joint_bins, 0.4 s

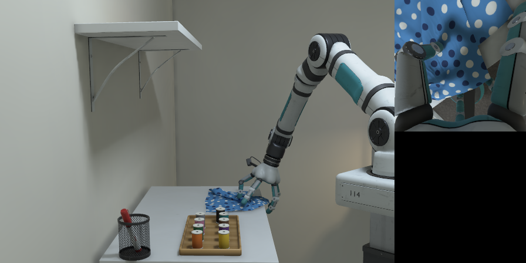R joints 112 49 92 32 33 97, -102 -603 945, 21 -26 -94, -53 78 -34, 110, tips 0 -63 146, 113 -37 129, 37 51 147, -37 51 146, -112 -37 130. Torso joints 801. Camera 1167 538 1410, -65 -75 -12, -75 66 -2

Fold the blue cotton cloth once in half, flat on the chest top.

128 127 126 118 131 137 154 128 134 128 128 128 128 125 125 128 131 124 128 128 128 128 128
